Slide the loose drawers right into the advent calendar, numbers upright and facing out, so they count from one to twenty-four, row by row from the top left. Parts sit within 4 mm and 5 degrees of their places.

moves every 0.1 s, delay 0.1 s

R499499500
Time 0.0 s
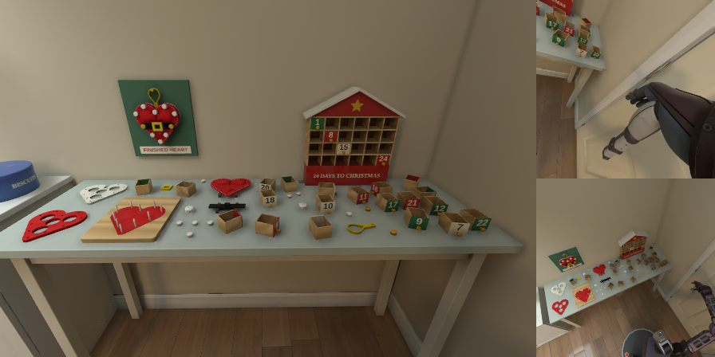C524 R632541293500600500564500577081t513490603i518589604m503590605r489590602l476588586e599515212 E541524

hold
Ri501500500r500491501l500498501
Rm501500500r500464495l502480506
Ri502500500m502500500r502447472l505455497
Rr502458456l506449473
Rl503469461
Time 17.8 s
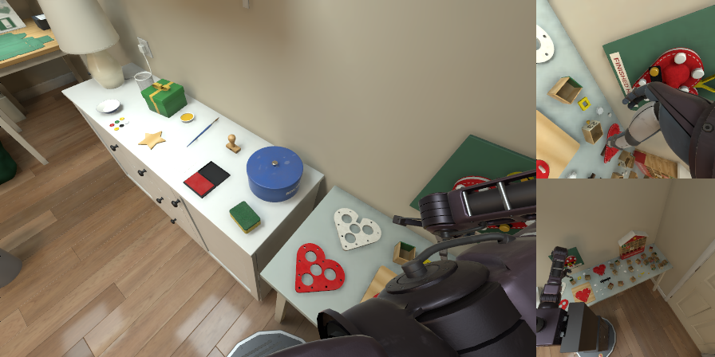C552 R608637310533585460567509574060t513503605i520575605m505576605r492534556l482533551e604536288 E474552

R533541478500514494500
R535538477500515494500
R532532479500515494500
R528527482500513495500
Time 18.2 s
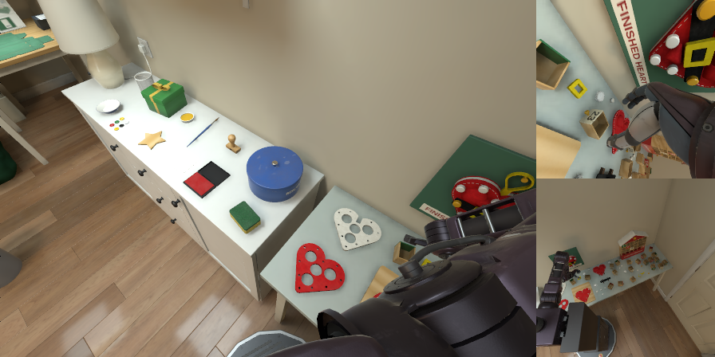C552 R622654301530583454580504559060t513503605i520575605m505576605r492534556l482533551e603549291 E474552

R517522488500508496500
R509518494500504498500
R502513498
R500508500
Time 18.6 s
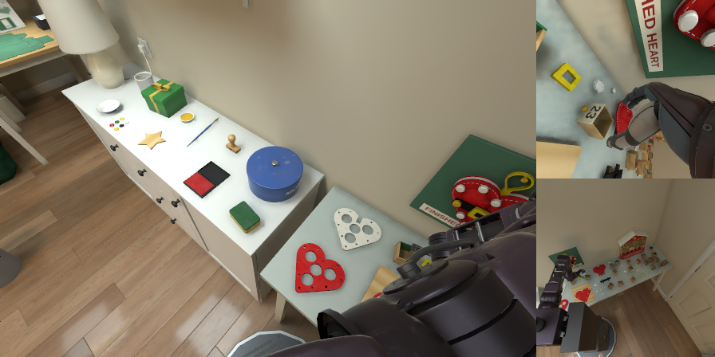C552 R629662297529582451586500550060t513503605i520575605m505576605r492534556l482533551e602559292 E474552

hold
R499501500
hold
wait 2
R498509500
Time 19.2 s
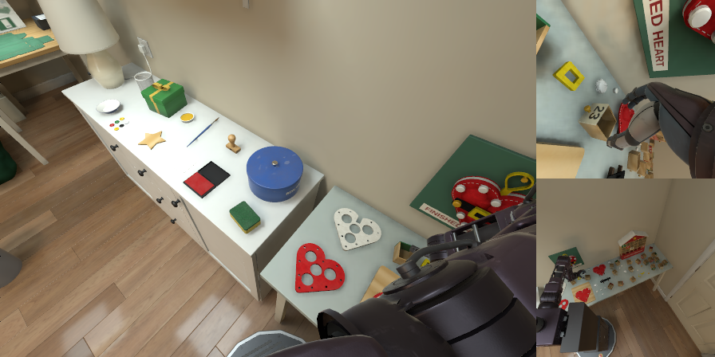C552 R629664297529582451586500550060t513503605i520575605m505576605r492534556l482533551e602561292 E474552

R498518500
R498523500
R499521500t500503500i500496500m500496500
R499516500
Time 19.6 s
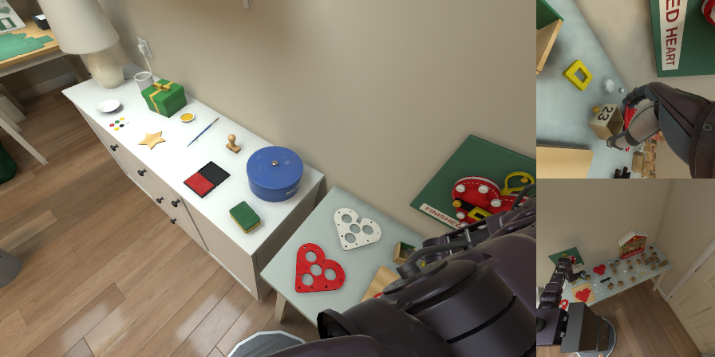C552 R629670297529582450586500550060t513503605i520575605m505576605r492534556l482533551e601567292 E474552

R499510499
R499505500t500500499i500499500r500500499l500500499
Rt500506500i500497500m500496500r500500498
Rt500501500i500499500m500499500r500500499
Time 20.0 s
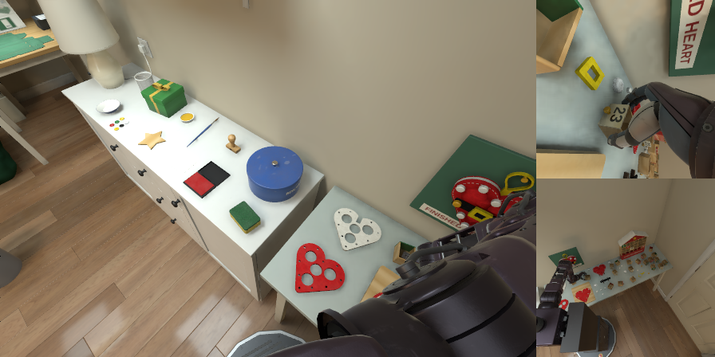C552 R629675296529582450586500550054t513506605i520572605m505572605r492534556l482533550e599572292 E474552

Rt500508500i500495500m500495499r500500499l500500499
Rt500504500m500495500r500500501l500500501
Rt500504500i500495500m500495500l500500501
Ri500499500m500499500
